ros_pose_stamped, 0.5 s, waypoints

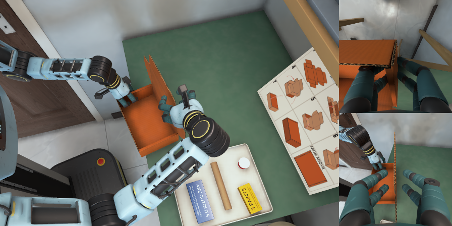R 536 -84 255, -4 81 -59, 100 2 -3, 30, tips 19 -23 131, 19 23 131, -19 23 131, -19 -23 131. L 430 110 31, 27 -8 -96, 2 100 -8, 3, tips 19 8 130, 19 -11 131, -19 -10 131, -19 9 130. Base. Camera 411 -405 901, 14 41 -90, 92 -40 -4
right_pose: {position: {x: 0.5363, y: -0.0843, z: 0.2555}, orientation: {x: -0.628, y: -0.633, z: -0.305, w: 0.334}}
right_gripper: {position: 0.0302}
right_thumb: {thumb_x: 0.0186, thumb_y: -0.0233, thumb_z: 0.1308}
right_index: {index_x: 0.0186, index_y: 0.0231, index_z: 0.1309}
right_middle: {middle_x: -0.0186, middle_y: 0.0226, middle_z: 0.1313}
right_ring: {ring_x: -0.0186, ring_y: -0.0232, ring_z: 0.1310}
left_pose: {position: {x: 0.4295, y: 0.1105, z: 0.0307}, orientation: {x: 0.005, y: 0.990, z: -0.040, w: 0.137}}
left_gripper: {position: 0.0027}
left_thumb: {thumb_x: 0.0185, thumb_y: 0.0081, thumb_z: 0.1299}
left_index: {index_x: 0.0186, index_y: -0.0108, index_z: 0.1307}
left_middle: {middle_x: -0.0186, middle_y: -0.0099, middle_z: 0.1306}
left_ring: {ring_x: -0.0186, ring_y: 0.0092, ring_z: 0.1302}
base: {forward: 0.0000, left: 0.0000, turn_left: 0.000}

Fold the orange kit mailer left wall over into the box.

right_pose: {position: {x: 0.5362, y: -0.0829, z: 0.2542}, orientation: {x: -0.628, y: -0.633, z: -0.306, w: 0.334}}
right_gripper: {position: 0.0213}
right_thumb: {thumb_x: 0.0186, thumb_y: -0.0193, thumb_z: 0.1308}
right_index: {index_x: 0.0186, index_y: 0.0181, index_z: 0.1309}
right_middle: {middle_x: -0.0186, middle_y: 0.0166, middle_z: 0.1313}
right_ring: {ring_x: -0.0186, ring_y: -0.0182, ring_z: 0.1310}
left_gripper: {position: 0.0000}
left_thumb: {thumb_x: 0.0185, thumb_y: -0.0146, thumb_z: 0.1164}
left_index: {index_x: 0.0186, index_y: 0.0228, index_z: 0.1079}
left_middle: {middle_x: -0.0186, middle_y: 0.0236, middle_z: 0.1079}
left_ring: {ring_x: -0.0186, ring_y: -0.0235, ring_z: 0.1080}
